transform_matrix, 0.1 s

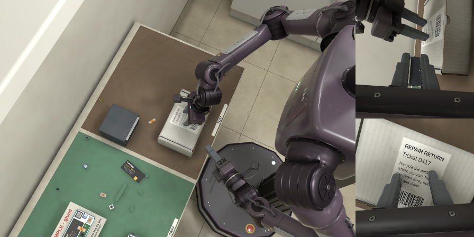R 402 2 90, 25 12 -96, 43 -90 0, 40. L 278 97 141, 83 -52 -20, -24 0 -97, 14. Base. Camera 296 472 1345, 10 -34 -94, -91 -41 5
right matrix: 0.867 0.430 0.253 0.402 0.413 -0.903 0.118 0.002 0.279 0.003 -0.960 0.090; gripper: 0.040
left matrix: -0.508 -0.242 0.827 0.278 -0.852 -0.003 -0.524 0.097 0.129 -0.970 -0.205 0.141; gripper: 0.014
base: 0.000 0.000 0.000

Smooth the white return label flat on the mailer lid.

right matrix: 0.868 0.429 0.251 0.403 0.413 -0.903 0.117 0.001 0.277 0.002 -0.961 0.079
left matrix: -0.507 -0.243 0.827 0.279 -0.852 -0.002 -0.524 0.097 0.129 -0.970 -0.206 0.140
